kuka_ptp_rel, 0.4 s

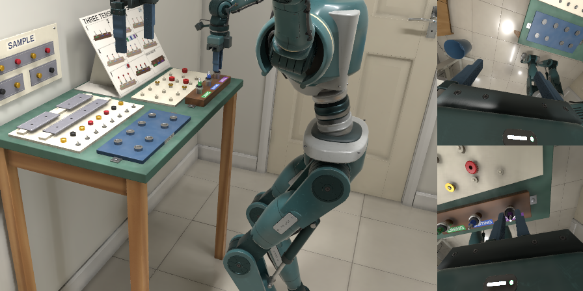R joints 112 60 -121 119 -86 75 -123, 392 -263 930, 0 -1 -100, -3 -100 1, 21. L joints 10 130 1 94 130 -98 4, 333 464 1205, 0 0 -100, 0 -100 0, 110. Torso joints 386. Base. Camera -126 1332 1466, 26 -85 -45, -95 -32 5

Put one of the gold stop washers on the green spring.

R: PTP_REL {A1 0.90, A2 0.08, A3 0.75, A4 0.07, A5 1.08, A6 1.20, A7 -0.14}
R: GRIP(22.4)
